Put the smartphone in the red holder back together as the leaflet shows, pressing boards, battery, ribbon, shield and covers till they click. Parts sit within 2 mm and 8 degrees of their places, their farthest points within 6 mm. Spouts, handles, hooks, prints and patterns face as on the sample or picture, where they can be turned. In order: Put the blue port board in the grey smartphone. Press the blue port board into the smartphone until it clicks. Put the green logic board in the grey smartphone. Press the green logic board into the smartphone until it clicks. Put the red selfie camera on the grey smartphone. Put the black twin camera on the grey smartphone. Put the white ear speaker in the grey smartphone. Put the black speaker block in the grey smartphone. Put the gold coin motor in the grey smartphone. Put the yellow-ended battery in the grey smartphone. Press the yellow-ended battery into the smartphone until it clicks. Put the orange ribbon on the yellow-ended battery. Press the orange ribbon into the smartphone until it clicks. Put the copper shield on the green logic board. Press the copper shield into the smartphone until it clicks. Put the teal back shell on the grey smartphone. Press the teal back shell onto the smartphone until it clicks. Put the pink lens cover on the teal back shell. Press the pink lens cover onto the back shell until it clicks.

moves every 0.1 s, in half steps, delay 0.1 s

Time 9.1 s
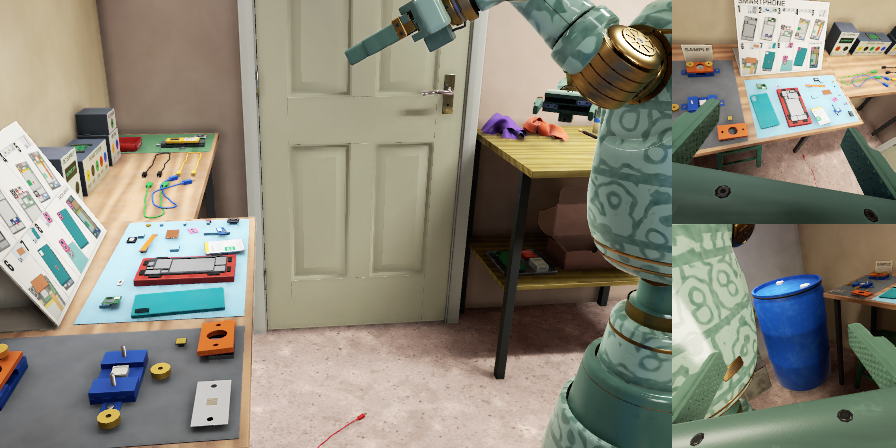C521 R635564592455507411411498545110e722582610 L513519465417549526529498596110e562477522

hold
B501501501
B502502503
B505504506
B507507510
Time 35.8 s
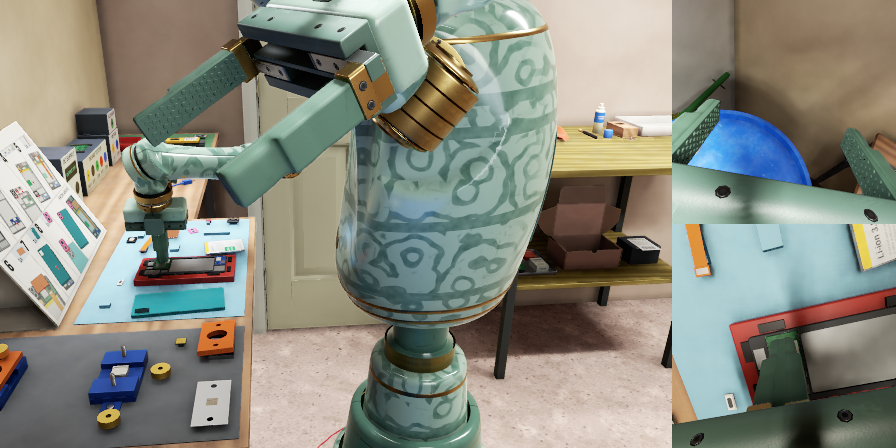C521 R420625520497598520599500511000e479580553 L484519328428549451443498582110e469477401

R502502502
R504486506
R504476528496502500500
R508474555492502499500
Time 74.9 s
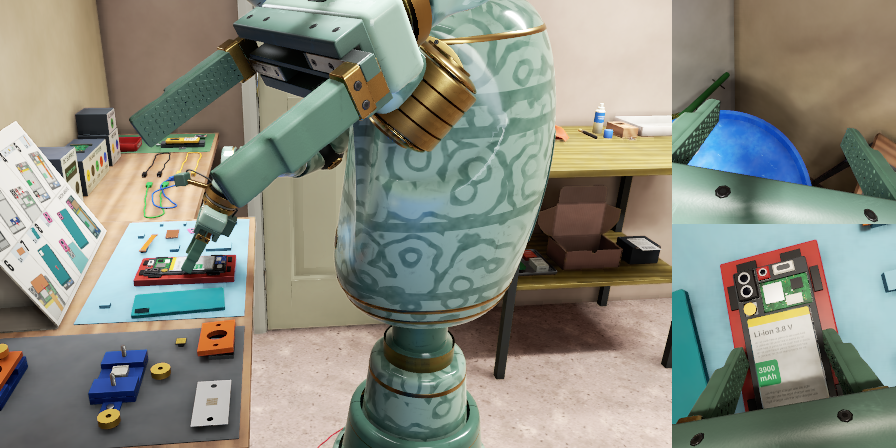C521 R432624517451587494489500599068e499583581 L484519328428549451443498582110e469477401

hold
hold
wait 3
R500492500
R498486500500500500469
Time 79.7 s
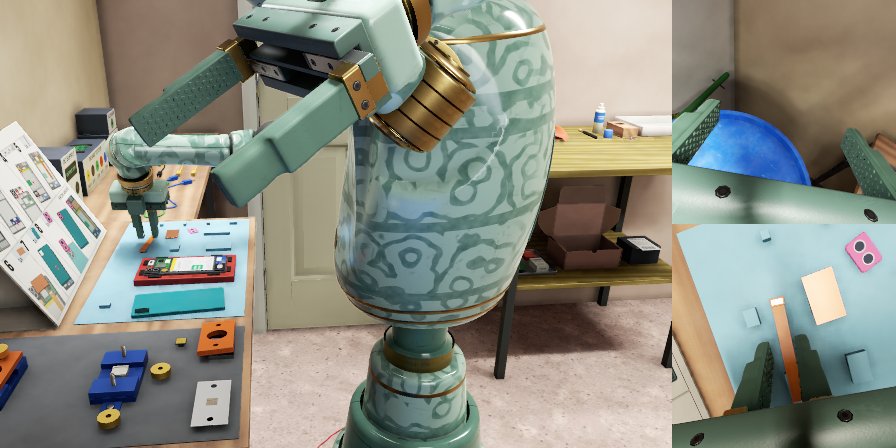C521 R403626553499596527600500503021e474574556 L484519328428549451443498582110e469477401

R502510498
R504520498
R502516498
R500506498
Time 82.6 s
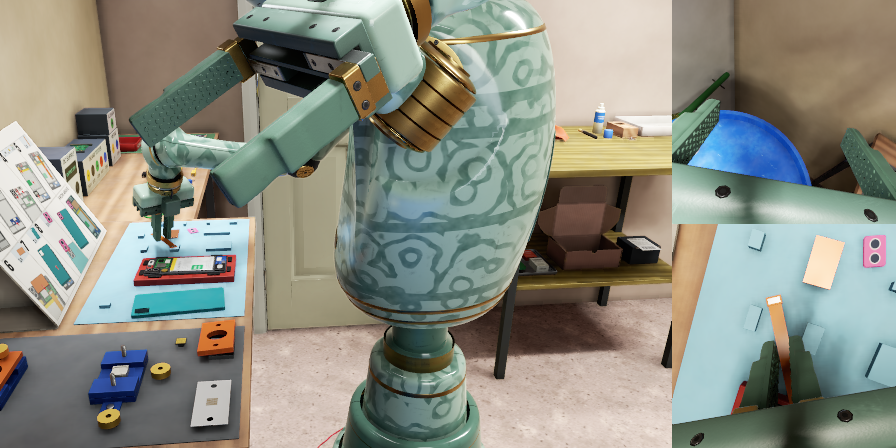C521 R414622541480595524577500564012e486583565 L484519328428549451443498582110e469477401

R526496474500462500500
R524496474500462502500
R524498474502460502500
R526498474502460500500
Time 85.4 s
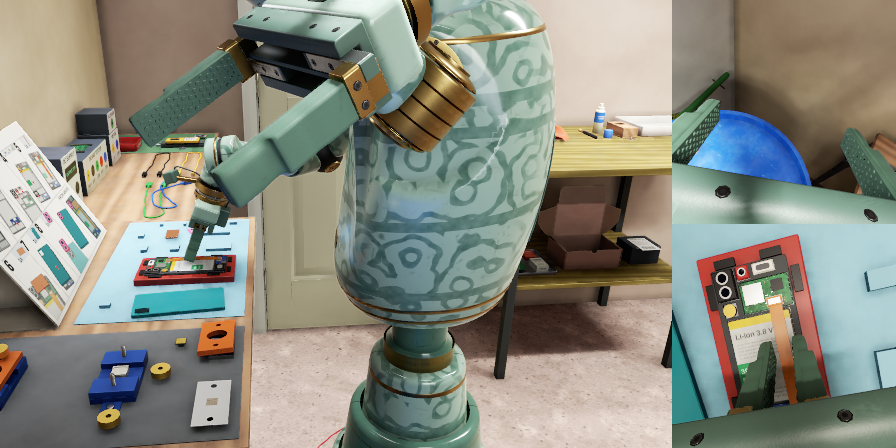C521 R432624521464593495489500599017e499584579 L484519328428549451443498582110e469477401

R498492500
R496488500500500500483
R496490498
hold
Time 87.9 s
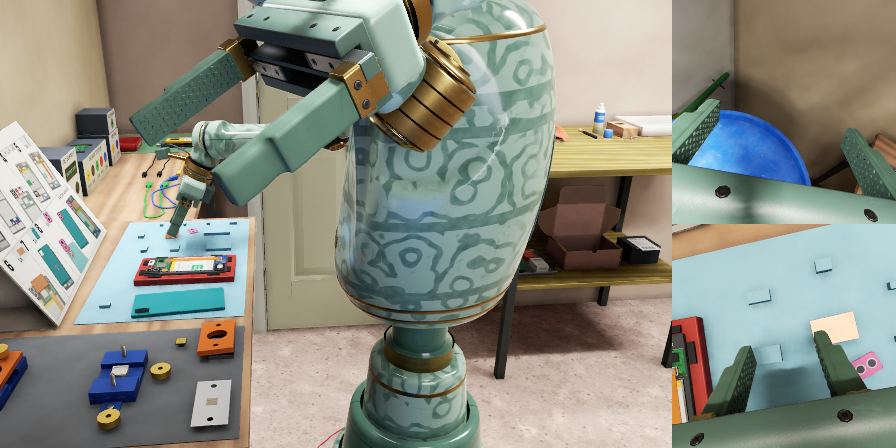C521 R416621553454589492485501599054e503575593 L484518328428549451443498582110e469477401

R476514551
R484512535500500504500
R491508517
hold
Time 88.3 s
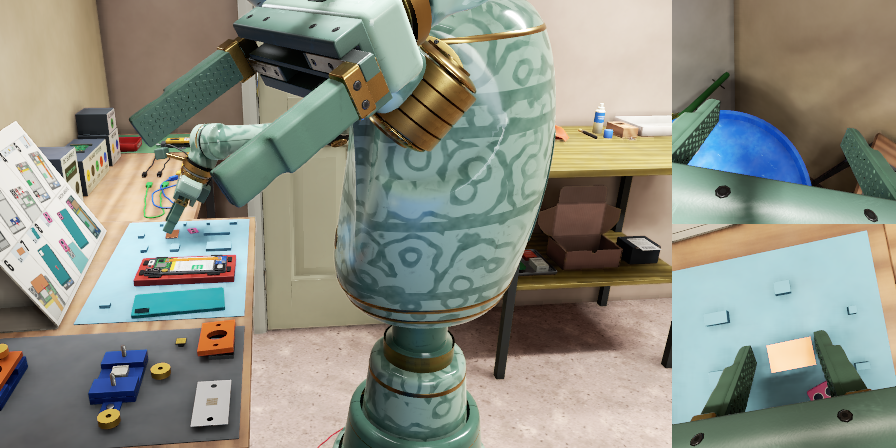C521 R411625563451587492484500599054e505573595 L484519328428549451443498582110e469477401

hold
R502498500
R502500500
R502510500
R502520498
R502516498
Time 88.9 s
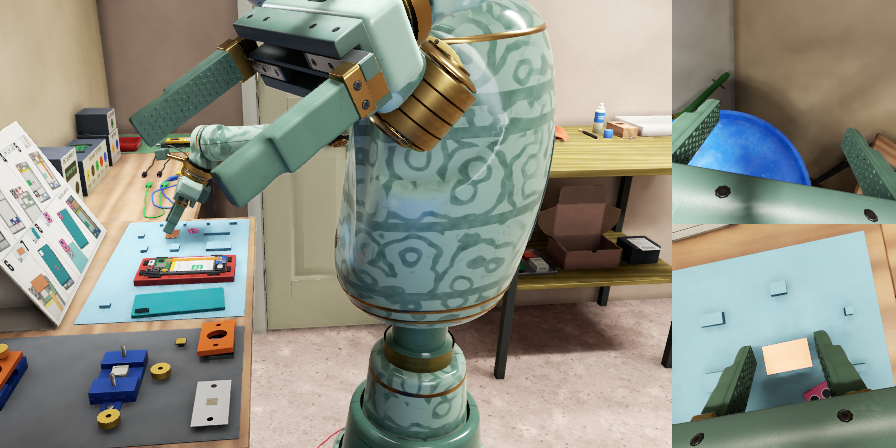C521 R411625563451587492484500599054e505574595 L484519328428549451443498582110e469477401

R500508500
hold
hold
R502498500500500500486
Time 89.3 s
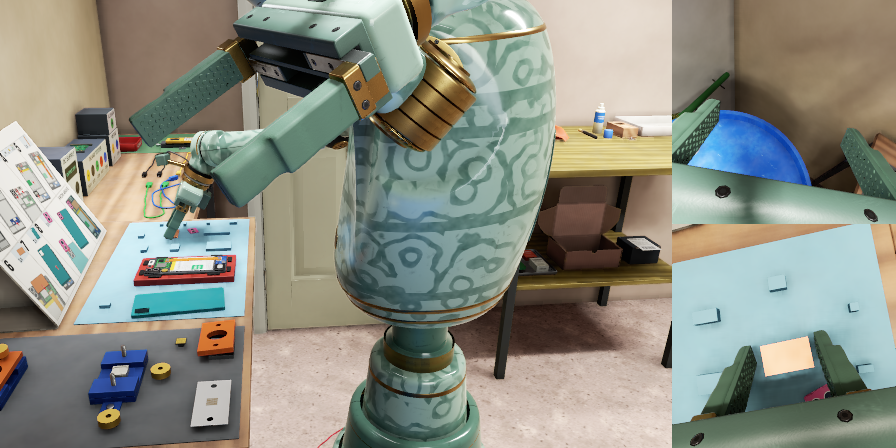C521 R411628563451587492484500599054e505574595 L484519328428549451443498582110e469477401

hold
hold
R500500500
hold
R500500500500500500493
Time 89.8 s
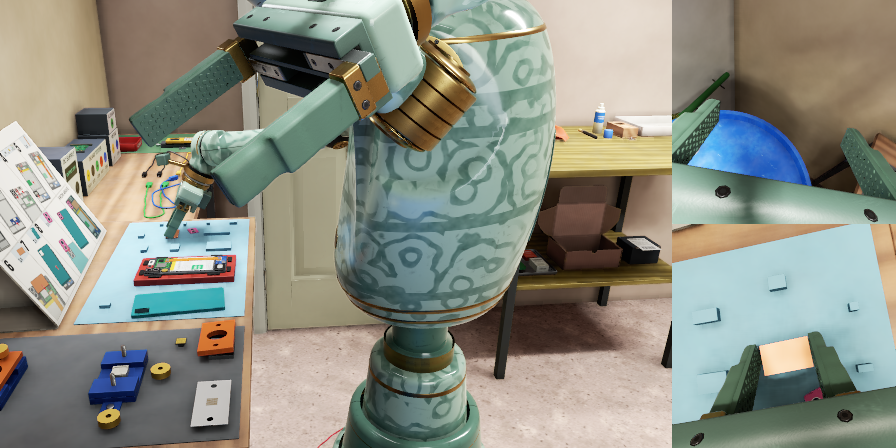C521 R411628563451587492484500599044e505574595 L484519328428549451443498582110e469477401

R500500500500500500504
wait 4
R500492500
R502484496
R504476472
R510474445500502500500
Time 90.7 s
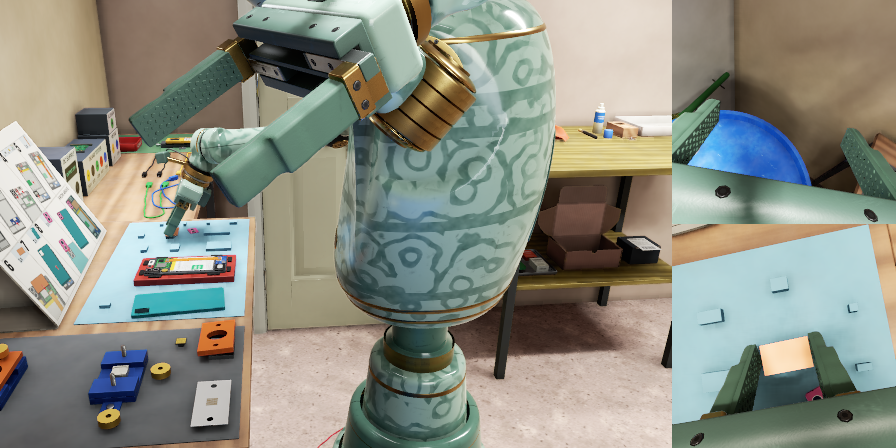C521 R411626562451587492484500599044e505574595 L484519328428549451443498582110e469477401

R514476415
R517480397500504500500e479530456
R518484391e474536444
R518490391500504500500e472536438
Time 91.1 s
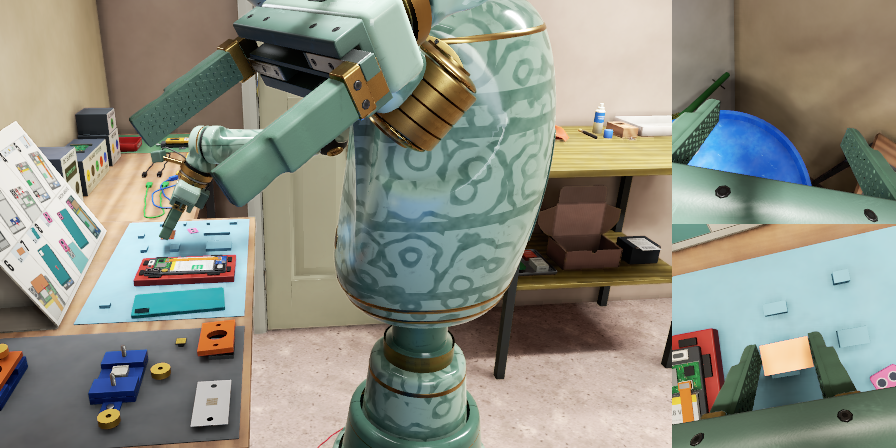C521 R414621543451587493486500599044e502577590 L484519328428549451443498582110e469477401

R517494397e474532438
R514500409500502500500
R511506429500502500500
R510508449
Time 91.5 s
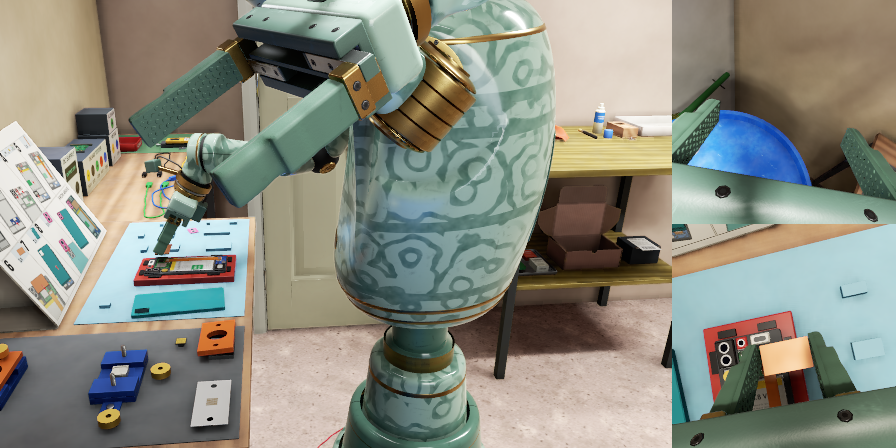C521 R417621521451587494489500599044e496585575 L484519328428549451443498582110e469477401

R506506472
R503502492
hold
hold
hold
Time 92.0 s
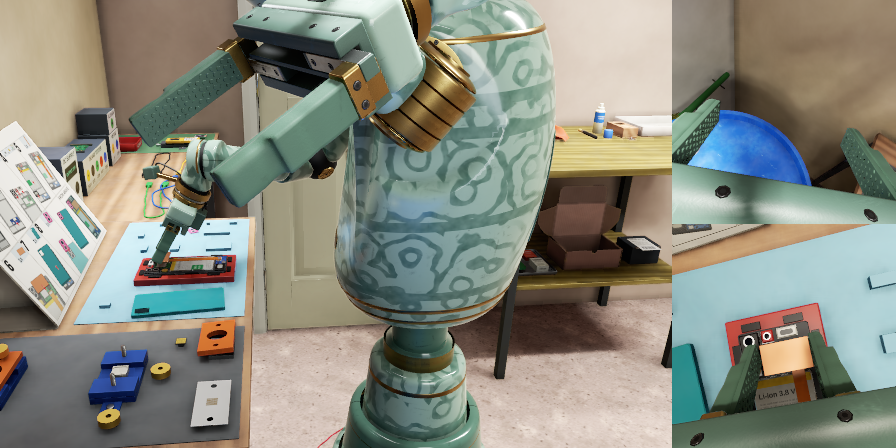C521 R418622518451587494489500599044e495586572 L484519328428549451443498582110e469477401

R502506500
R502512500
R502512502
R500506502500502500510
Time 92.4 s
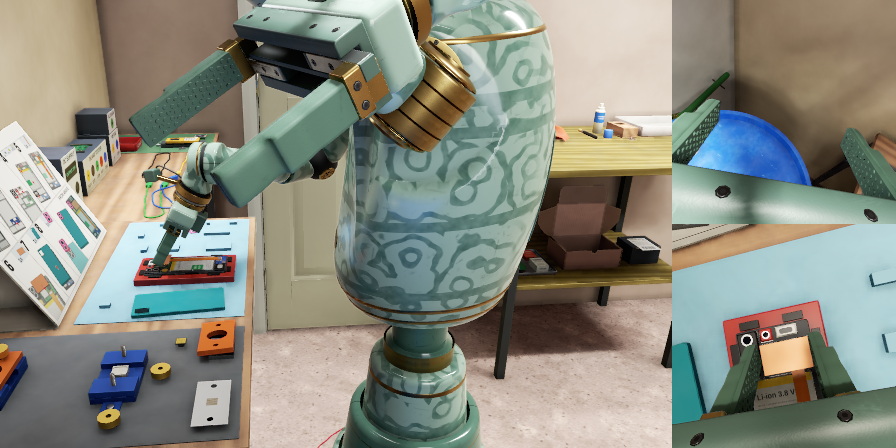C521 R418623518451587494489500599044e496586572 L484519328428549451443498582110e469477401

R500502500500502500505
hold
hold
hold
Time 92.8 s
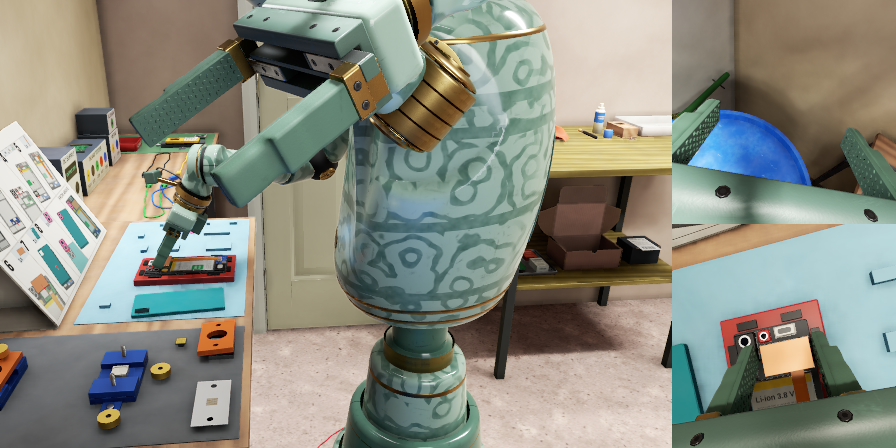C521 R418624518451587495489500599049e496587572 L484519328428549451443498582110e469477401

hold
R500492500
R498486500500500500469
R498488500
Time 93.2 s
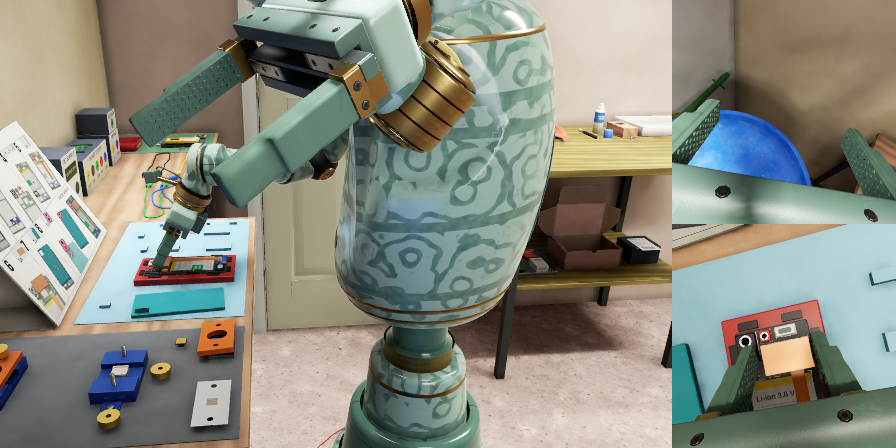C521 R418623518451587495489500599049e496586572 L484519328428549451443498582110e469477401

hold
hold
hold
R502506500
R502512500
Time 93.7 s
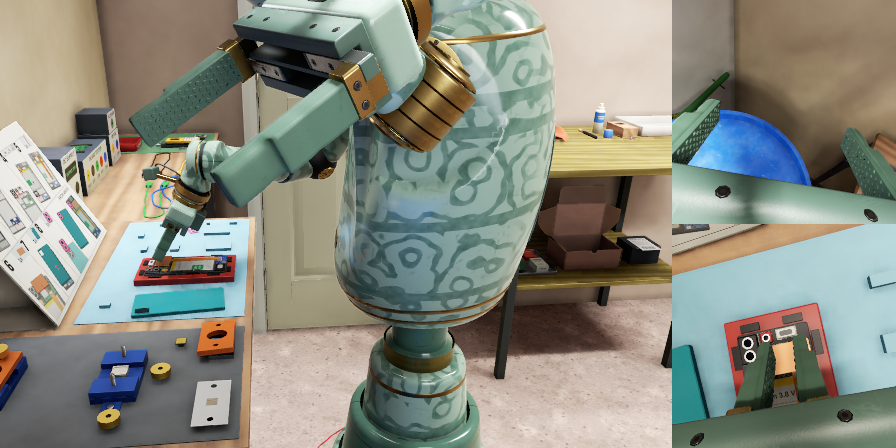C521 R418622518451587495489500599018e495586572 L484519328428549451443498582110e469477401

R502518500
R500520500
R500522502
R500520502
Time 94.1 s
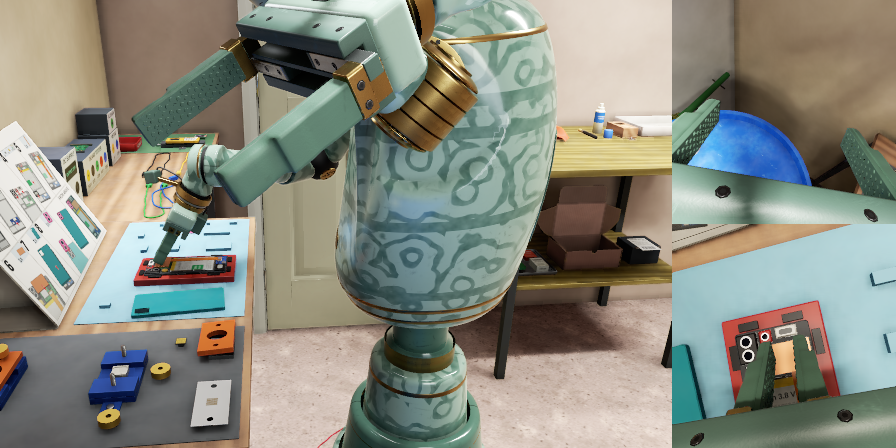C521 R418624518450586495489500599018e496586572 L484518328428549451443498582110e469477401

hold
hold
R500502502
R502486498
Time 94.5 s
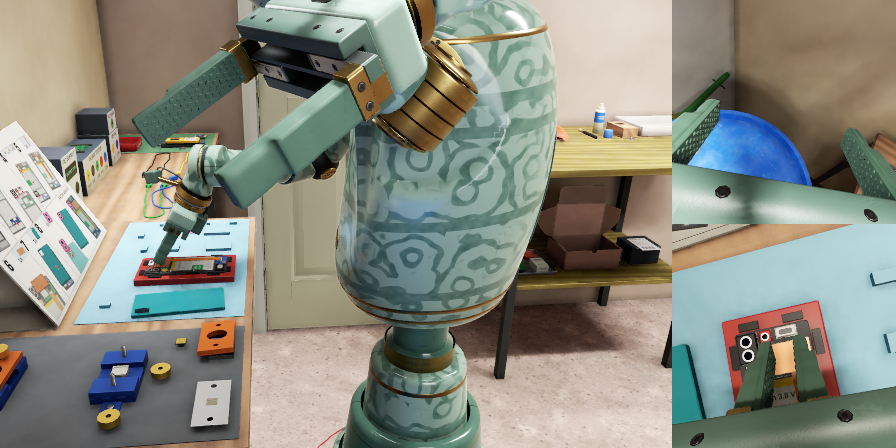C521 R418624518450586495489500599018e496586572 L484519327428549451443498582110e469477401

R509478481500498500500
R521478457500496500540
R532488436500494500540e501518460
R537496422500494500540
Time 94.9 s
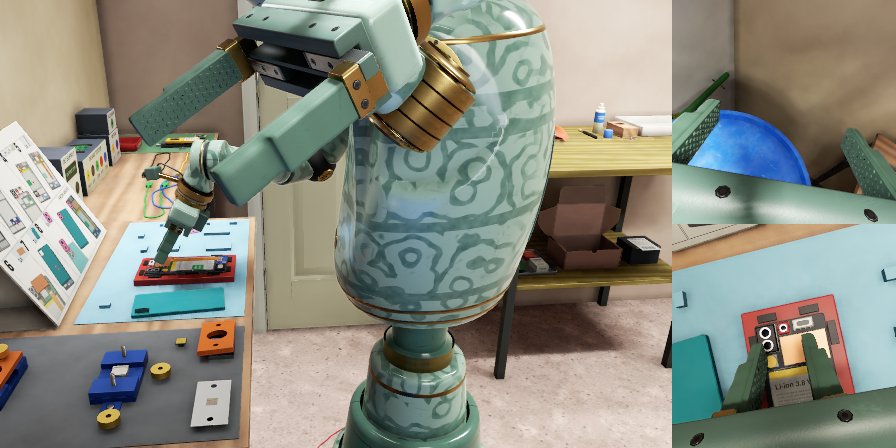C521 R422620510451587493487500599058e495588568 L484518328428549451443498582110e469477401

R540504419500494500527
R540508419500494500500
R537514426500494500500
R533516434500494500500
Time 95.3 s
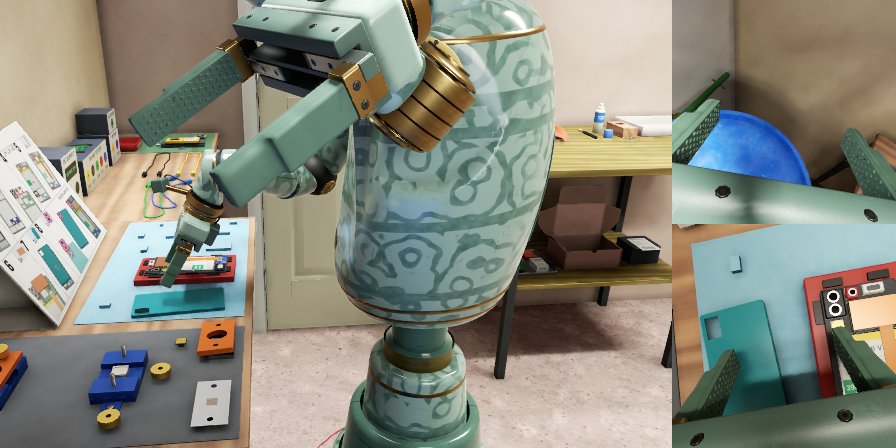C521 R429621495451587492483500599085e495591559 L484519328428549451443498582110e469477401

R526516450
R518516465498498500500
R511510483
hold
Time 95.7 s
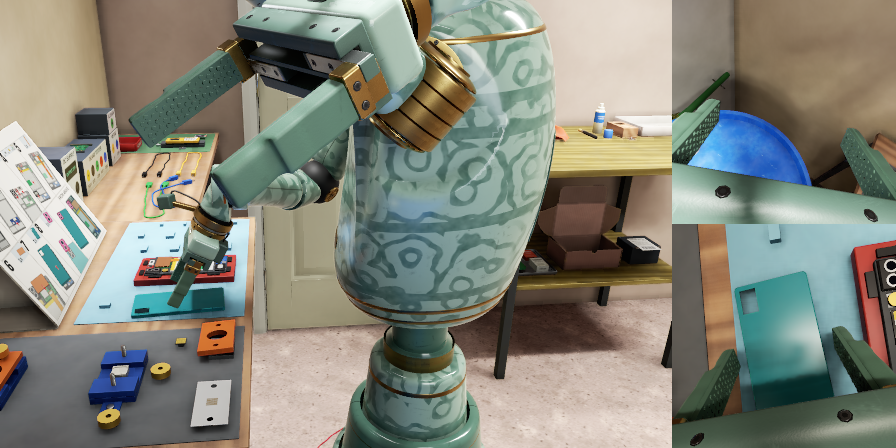C521 R434625485451587490481500598085e496593552 L484519328428549451443498582110e469477401

R500500500
hold
R500502500
R500510500
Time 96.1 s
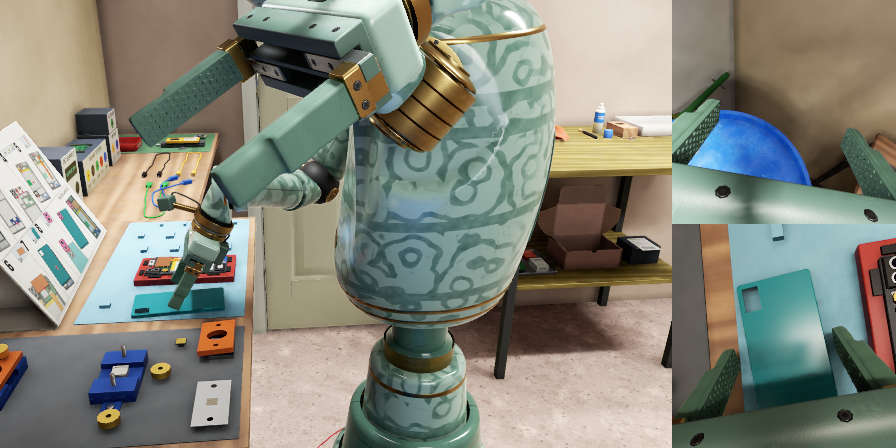C521 R434625485451587490481500598085e496593552 L484519328428549451443498582110e469477401

R500518502
R500516502
R502508500
hold
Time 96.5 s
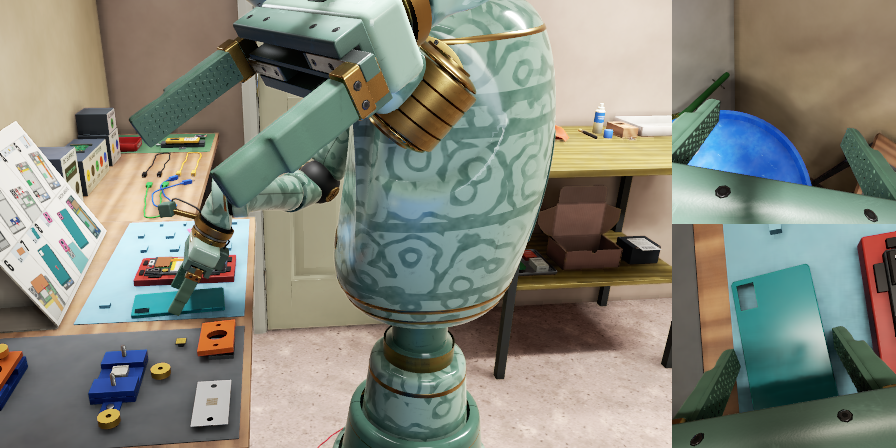C521 R434628485451587490481500598085e497594552 L484519328428549451443498582110e469477401

hold
R500500500500500500484
hold
hold
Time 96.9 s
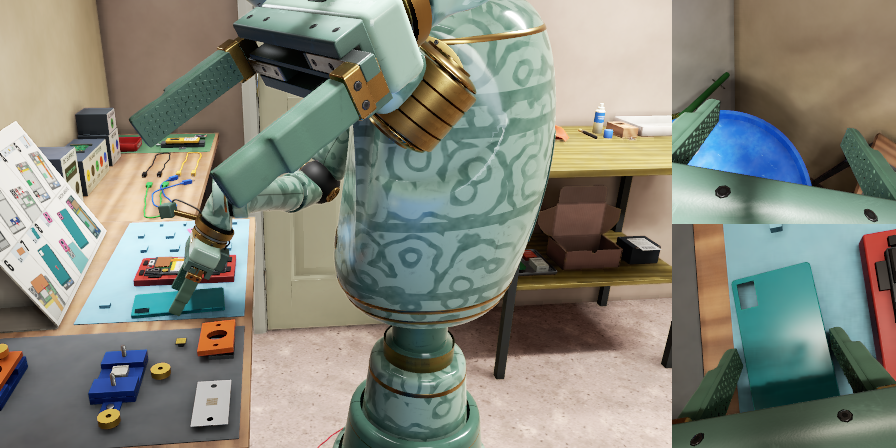C521 R434628485451587490481500598075e497594552 L484519328428549451443498582110e469477401

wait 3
R500488500500500500490
R500476504
R498468526
R494466552500504500500
